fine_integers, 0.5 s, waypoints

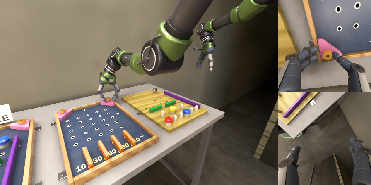R 685 -51 186, 0 0 -100, 100 0 0, 126, tips 0 -75 146, 12 74 147, -12 74 147. L 561 545 39, 0 0 -100, -30 95 0, 36, tips 0 28 146, 12 -25 147, -12 -25 146. Base. Camera -128 412 336, 93 -5 -36, -5 -100 0
68455,-5103,18589,22212,22215,-58,12610,0,-7484,14560,1152,7362,14675,-1151,7362,14675,56112,54495,3940,-4829,31031,-45,3596,0,2813,14599,1151,-2520,14667,-1151,-2467,14614,0,0,0

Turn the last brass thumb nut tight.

68674,-5138,18482,22216,22217,-32,12610,0,-7483,14560,1152,7360,14675,-1151,7360,14675,57594,51054,3928,-4757,31019,-35,3406,0,2542,14497,1151,-2531,14661,-1152,-2467,14605,26,2,-14
